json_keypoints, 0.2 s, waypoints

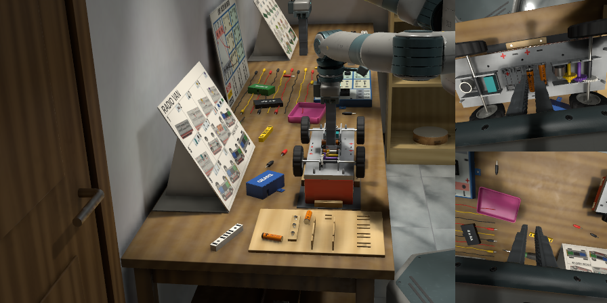R 488 -324 268, 0 0 -100, 35 94 0, 16. L 538 101 121, 0 0 -100, 35 94 0, 13. Base. Camera 1076 1739 760, -14 -92 -36, -98 18 -6
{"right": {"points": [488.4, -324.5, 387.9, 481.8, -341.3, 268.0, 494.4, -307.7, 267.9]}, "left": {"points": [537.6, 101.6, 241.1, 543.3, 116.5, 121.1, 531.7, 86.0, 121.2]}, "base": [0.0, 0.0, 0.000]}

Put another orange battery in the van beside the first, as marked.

{"right": {"points": [488.4, -324.3, 387.9, 481.9, -341.1, 267.9, 494.6, -307.5, 267.9]}, "left": {"points": [537.2, 101.5, 239.3, 540.4, 110.7, 119.3, 533.5, 91.9, 119.3]}, "base": [-0.1, 0.1, 0.000]}
